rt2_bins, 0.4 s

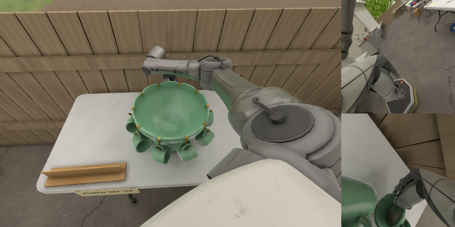R 623 -474 109, -75 4 -66, 48 -65 -58, 2, tips 17 40 134, 25 58 135, 7 59 135, -11 46 60. L 484 299 353, 0 0 -100, 93 -37 0, 21, tips 14 -25 134, 16 -76 135, 7 -47 80, -11 -43 71. Base. Head -38 50. Camera 118 -47 726, 50 -39 -77, -61 -79 0

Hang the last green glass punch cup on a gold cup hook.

0 128 128 128 128 128 128 220 127 122 128 128 135 128 128 134 128 128 128 130 128 128 128 128 128 128 205 128 128 128 128 128 128 128 128 128 128 128 128 128 128 128 128 128
